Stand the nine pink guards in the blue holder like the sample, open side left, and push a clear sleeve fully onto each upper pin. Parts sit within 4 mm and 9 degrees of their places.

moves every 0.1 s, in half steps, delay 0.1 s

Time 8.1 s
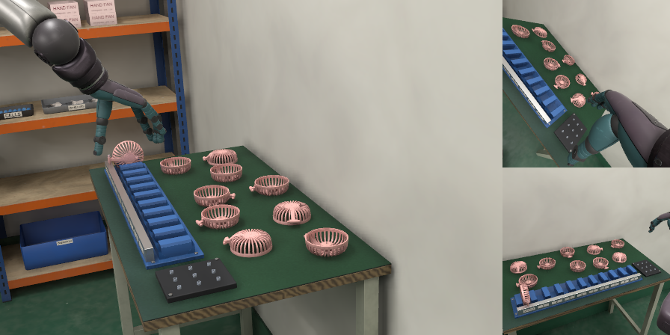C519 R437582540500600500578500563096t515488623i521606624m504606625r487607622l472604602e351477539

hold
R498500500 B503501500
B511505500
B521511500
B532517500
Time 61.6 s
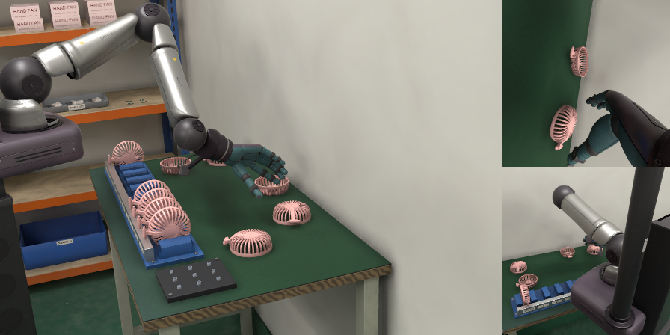C519 R506636610568568471539501592096t515488623i521603625m504606625r488607622l472604602e435538660

hold
R506508501502496498500
R500502500
hold
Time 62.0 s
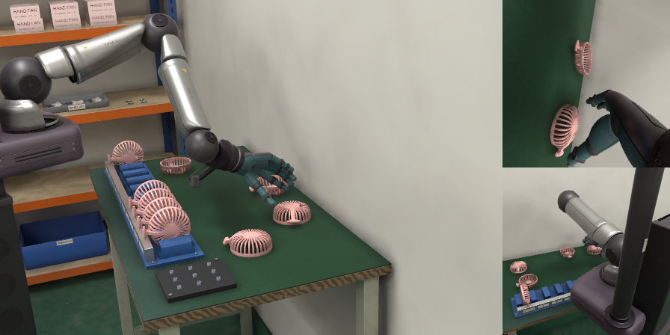C519 R511640610570567476534499594096t515488623i521603625m504606625r488607622l472604602e440545655

hold
hold
Ri499502499m500491500r500498500
Ri497502499m500470494r499477500l500490505
Ri495502499m501447474r501443482l504460505
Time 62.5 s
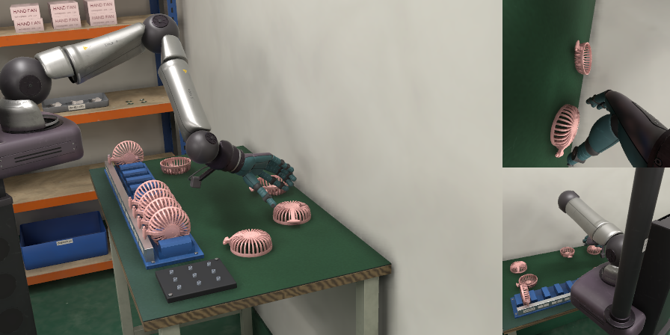C519 R511640610570567476533498594096t515488623i521603625m504602625r488605622l472604602e440545654

Rm502448453r502438456l507438484
Ri497503499m503468456r502459448l506447457
Rr501489464l504473455
Rm500499492r501499484l500495473
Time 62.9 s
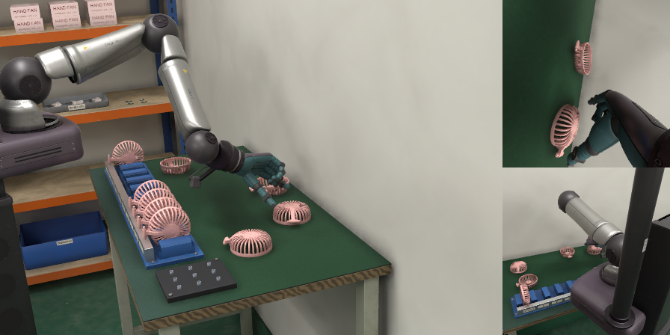C519 R511640610570567476533498594072t515488623i516605624m506544579r489540576l479539578e440545654

Rm500500498l500501490
Rr500500498
Rr500500498
hold
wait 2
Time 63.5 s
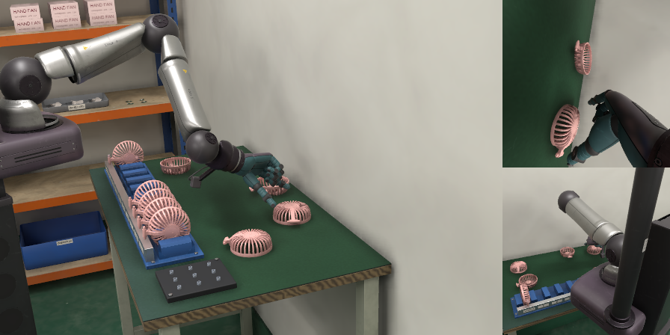C519 R511640610570567476533498594071t516488623i515604624m506544575r490540566l479539560e440545654

R504518496
R511538495
R519552492
R523554490
R523546490
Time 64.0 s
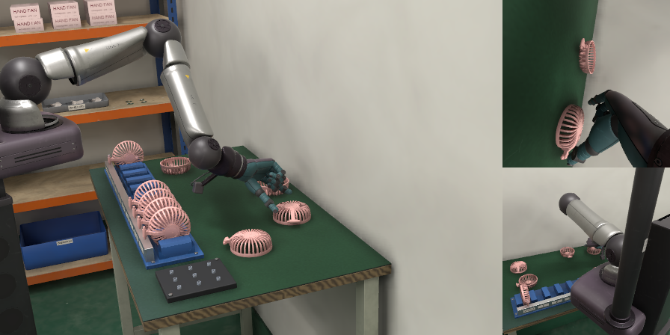C519 R513645610570567476533498594071t516488623i515604624m506544575r490540566l479539560e442549653

R521534492
R515520493
hold
hold
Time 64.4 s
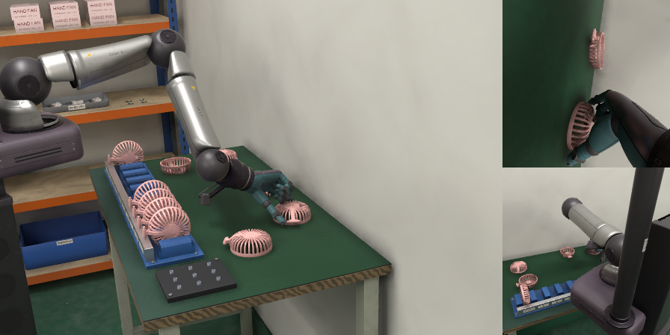C519 R516651608570567476533498594071t516488623i515604624m506544575r490540566l479539560e444554650

hold
R498498500
hold
hold
hold
R498498502
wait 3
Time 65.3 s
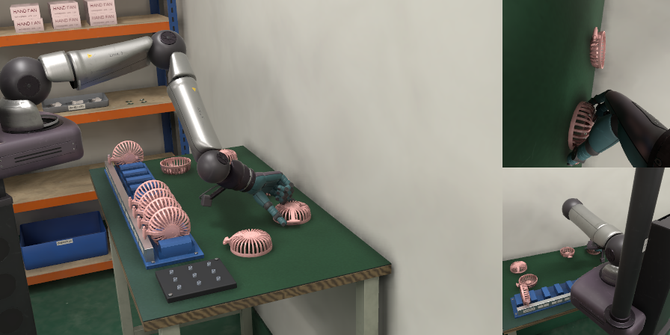C519 R517652609570567476533498594071t516488623i515604624m506544575r490540566l479539560e444555650

hold
Rt500510501i500495501
hold
Ri500495501
Rt500504501i500501500
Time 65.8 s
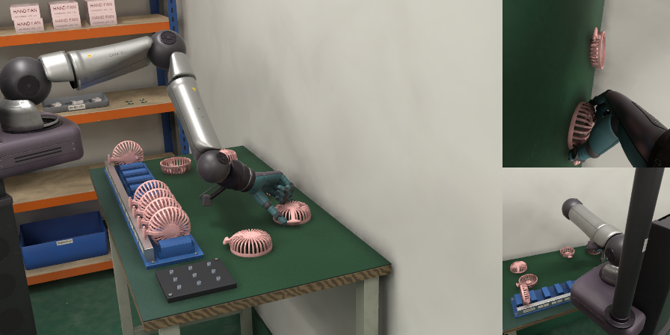C519 R517652609570567476533498594063t516494624i515599626m506544575r490540566l479539560e444555650

Rt500509502i500496501m500500498r500500498l500500498
R498498500t500514503i500491502m500500497r500500497l501500497
Rt500515502i500488502m500500497
Ri500488502m500500497r500500497l501501497
Rm500500497r500500497
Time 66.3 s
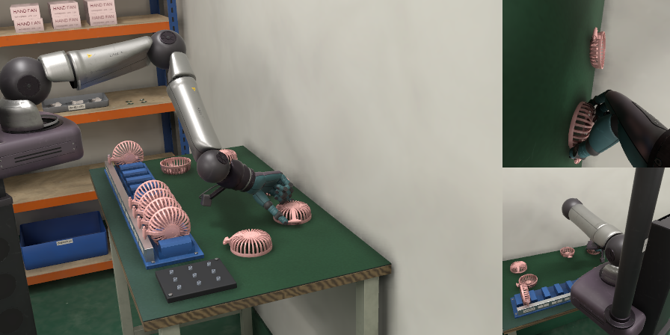C519 R517652609570567476533499594060t515496625i515598626m506544572r490540564l479539558e444555650

Rm500500497l501500497
Rm500500497r500500497l500500498
hold
R498494500m500500497r500501497l500500498
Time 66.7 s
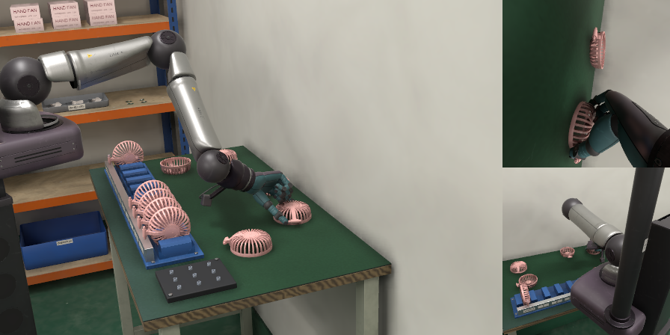C519 R517652609570567476533499594059t515497625i515597626m506544568r490540561l479539555e444555650

R494476503500502502500e490484515
R485452512499506506500t501513502m500500497r500501498l500501498
R458432536500516518500
R431422561501526532500
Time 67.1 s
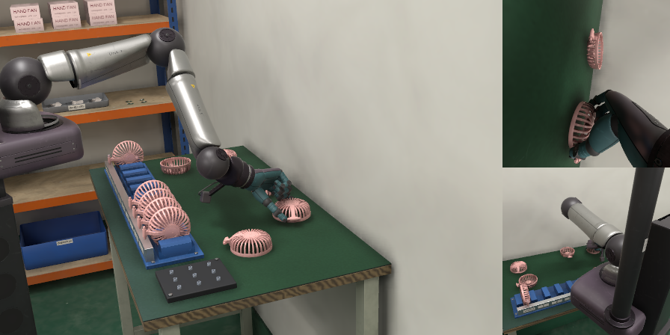C519 R516649609569568475534499594059t515497625i515597626m506544565r490541558l479540553e443552652

R407426581504534543500t501513501m500501498r499501499l500501499
R394434590505538549500e389354563
R390444593509540551500
R390452593511540551500r500502499
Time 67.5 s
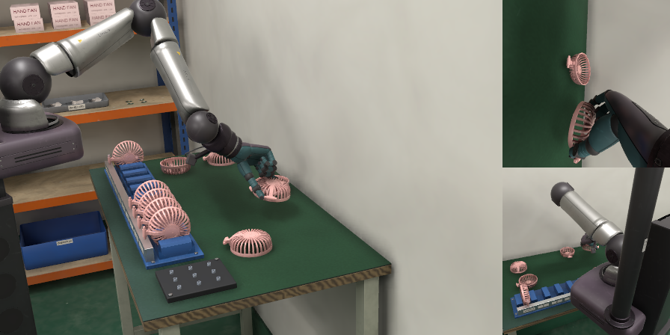C519 R503638620550580467548506587060t516497625i515597626m506545563r490541557l478541551e430532662

R397460586513538548500
R403464578514536544500e427392468
R412470571514532540500e441414464
R421474566514530536500
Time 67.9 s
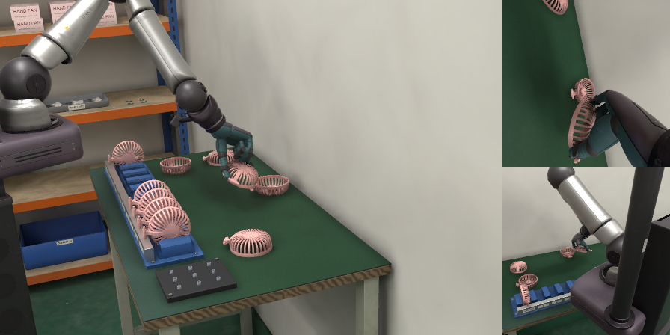C519 R485632634519592466563515576060t516497625i515597626m506545562r490543556l478541551e415511662

R423478560515528534500
R423480560517528532500
R417482564521530534500
R406482571524534537500
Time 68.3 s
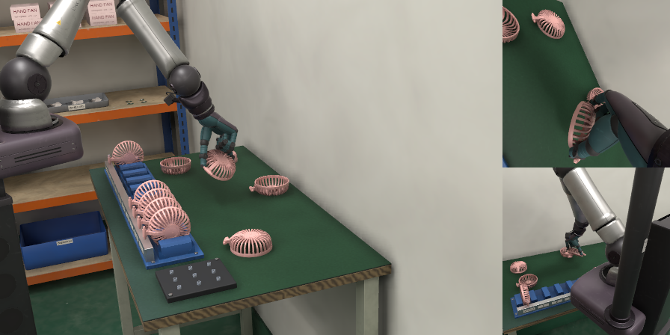C519 R471628645496596472571522567060t516497625i515597626m506545562r490543556l478541551e407501657

R395482578528538539500
R387482583532540542500
R382486586536542540500
R378488586540542538500
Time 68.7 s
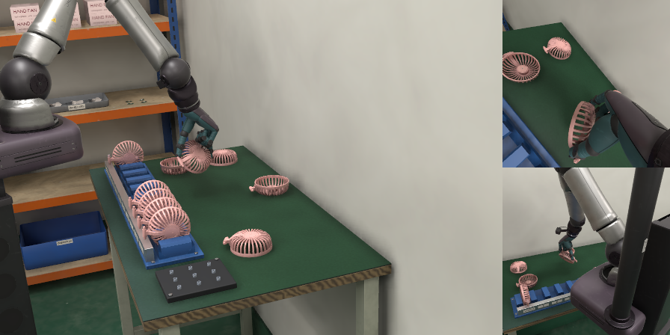C519 R454626658473596489578528556060t516497625i515597626m506545562r490543556l478541551e400497657

R376490586542542537500
R377494582543542535500t499513501
R379498578543540531500e486496503
R384504572541538526500e488508519
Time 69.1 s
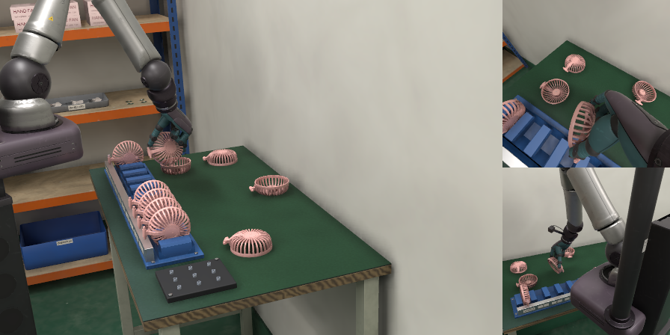C519 R434624673454587519583534544060t516497625i515597626m506545562r490543556l478541551e395493655

R391510565540534520500e490522537
R400518556536530518500e495534552
R415526541529524513500e500546560
R435530527521518508500e504550561
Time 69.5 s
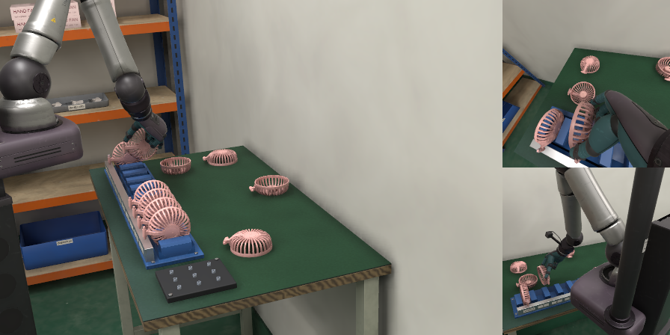C519 R415625686450573546586537535060t515497624i515597626m506545562r490543556l478541551e393495659

R461522512e505538545
R482512502506506501500e503522524
hold
R498500498
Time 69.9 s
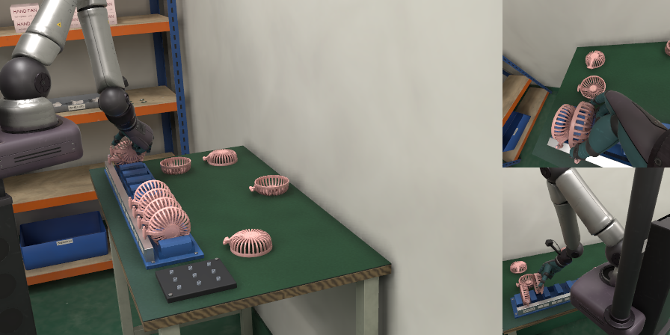C519 R407628690451567556587537532060t515497624i515597626m506545562r490543556l478541551e393502667

Rt502513502
hold
hold
hold
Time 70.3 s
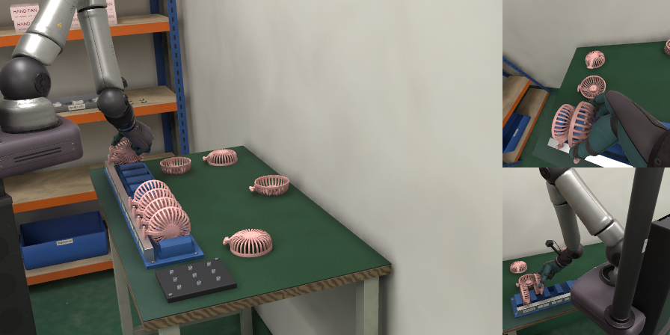C519 R407629690452567557588537532060t516497625i515597626m506545562r490543556l478541551e393502667

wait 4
R500500496
hold
hold
Rt499513501
hold
hold
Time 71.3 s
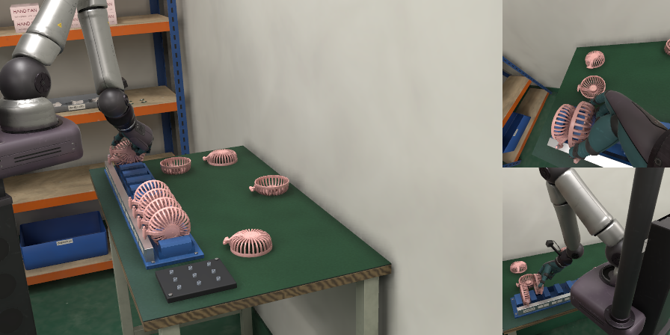C519 R407629690452567557588537532060t516497625i515597626m506545562r490543556l478541551e393502668

hold
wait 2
R498516498498500502500
R498534498
R498548498496498502500
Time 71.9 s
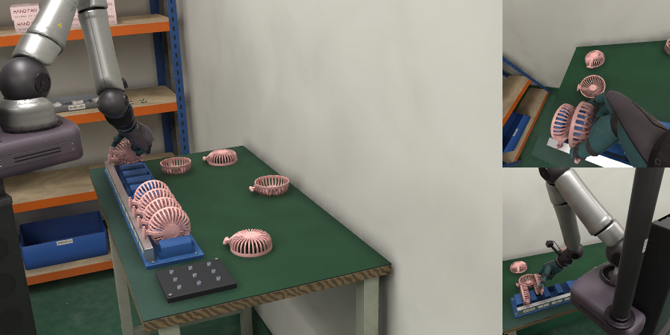C519 R407630690451567557587537531060t515497625i515597626m506545562r490543556l478541551e394503668

R498550498t502513502
R498542498
R498532498
R500518498
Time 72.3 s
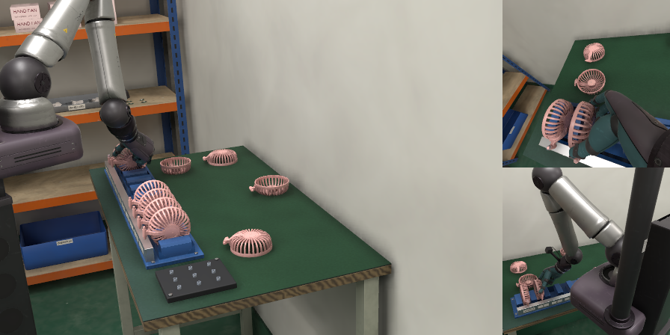C519 R407638690451567555587538532060t516497625i515597626m506545562r490543556l478541551e397510674

hold
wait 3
Rt500506501i500495501
Rt499500500i500499500
Rt500498500i500502500
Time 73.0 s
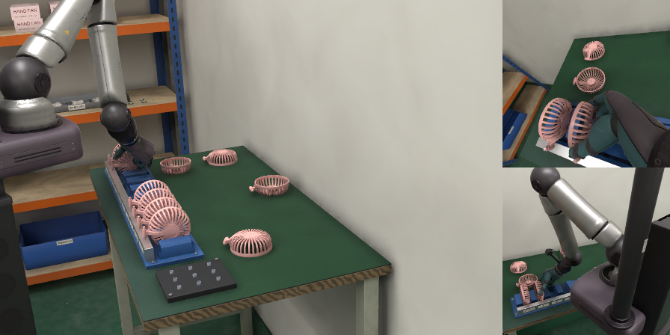C519 R407639690451567555587538532060t516497625i515598626m506545562r490543556l478541551e398513675

Rt500496499i500504499
Rt500494499i500506499m500499503r500499502l500499501
Rt500494499m500499507r500500504l501497503
Ri500503499m500498508r500499505l501498505
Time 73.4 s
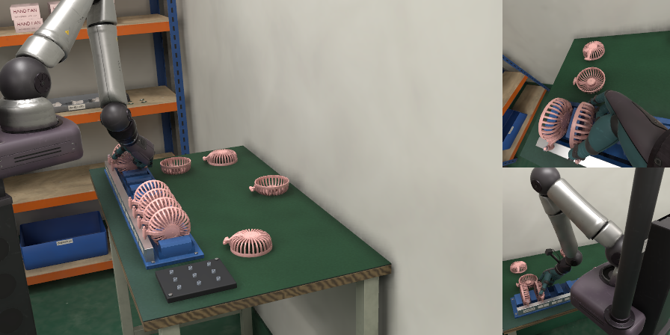C519 R407639690451567555587538532066t516493624i515602625m506545563r490543556l478541551e398513675

Rm500499507r500497505
Rm500500505r500497504
Rr500498503l500501503
Rt499499500i500501500m500501502r500500502
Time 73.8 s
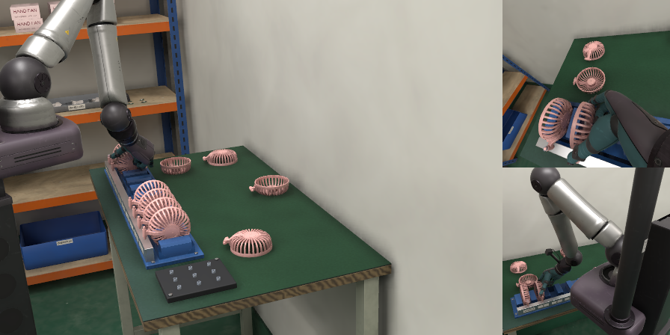C519 R407639690451567555587538532070t516489623i515605624m506543572r490540562l479539556e398513675

Rr500500502l500500503
Rm500500501r500500502
hold
hold
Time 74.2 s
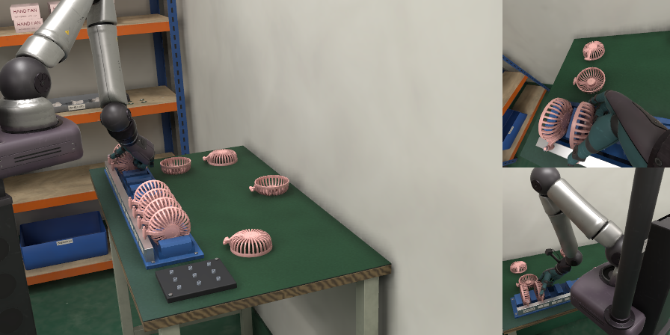C519 R407639690451567555587538532072t515488623i515605624m506544574r490540566l478539559e398513675

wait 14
R498476498e485474486
R504450500e471444465
R527426515493492493500e457408433
R555416532485482486500e451396414
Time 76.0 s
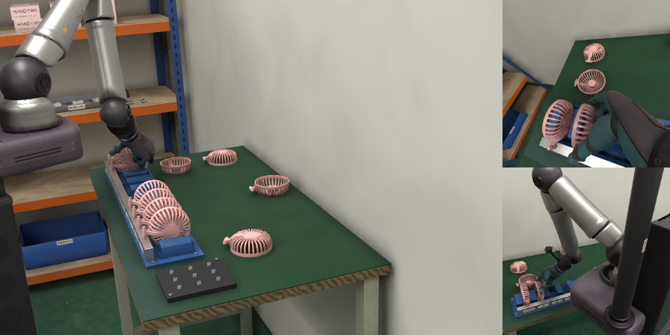C519 R407635690451567555587538532072t515488623i515605624m506544574r490540566l478539559e397510674

R589430552476470475500e462416424
R614450564471462467500e481452450
R631474572470458461500e500488484
R635488574472458457500
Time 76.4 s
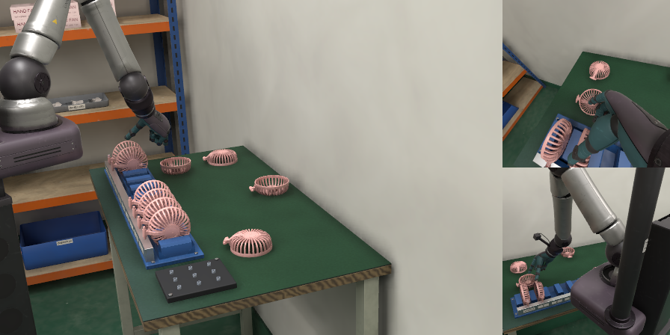C519 R420626698452579538585532542072t515488623i515605624m506544574r490540566l478539559e391496662

R635500576475456455500
R631508576477456453500
R629516574479456452500
R627524574483458452500
